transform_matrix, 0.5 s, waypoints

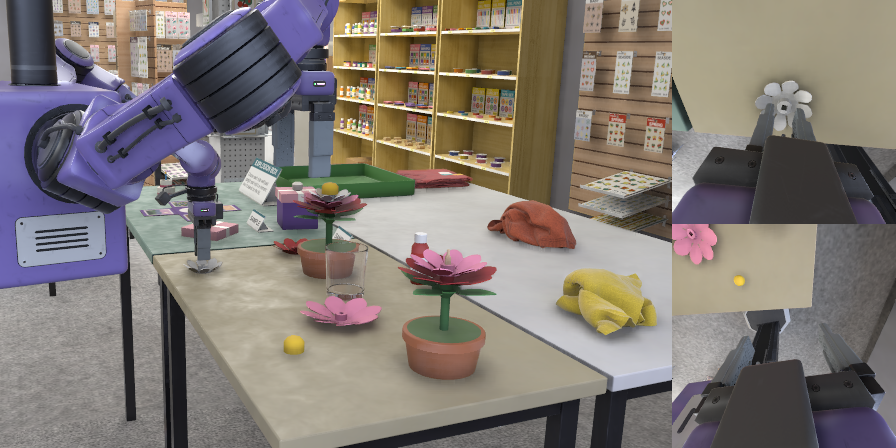R 345 -246 341, 0 0 -100, 0 -100 0, 94. L 444 412 42, 0 0 -100, -19 -98 0, 29. Base. Camera -120 -1131 486, 50 84 -22, 86 -50 2
right matrix: 1.000 0.000 0.001 0.345 0.000 -1.000 0.001 -0.246 0.001 -0.001 -1.000 0.341; gripper: 0.094
left matrix: 0.981 -0.194 0.000 0.444 -0.194 -0.981 -0.004 0.412 0.001 0.004 -1.000 0.042; gripper: 0.029
base: 0.000 0.000 0.000

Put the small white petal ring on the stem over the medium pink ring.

right matrix: 1.000 0.000 0.001 0.345 0.000 -1.000 0.000 -0.246 0.001 0.000 -1.000 0.341
left matrix: 0.981 -0.194 0.000 0.443 -0.194 -0.981 -0.004 0.412 0.000 0.004 -1.000 0.020
